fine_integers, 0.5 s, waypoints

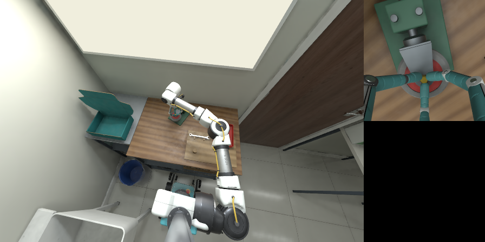R 627 192 101, 0 0 -100, -91 -41 0, 8, tips 0 -11 199, 9 5 199, -9 6 199. Camera 107 13 970, 47 11 -87, 23 -97 0
62747,19204,10095,26350,-17103,-73,833,0,-1106,19863,887,474,19895,-895,563,19888

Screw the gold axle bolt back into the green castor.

62687,19216,10043,16911,-26469,-75,0,0,25,19534,-594,-266,19291,556,-308,19314
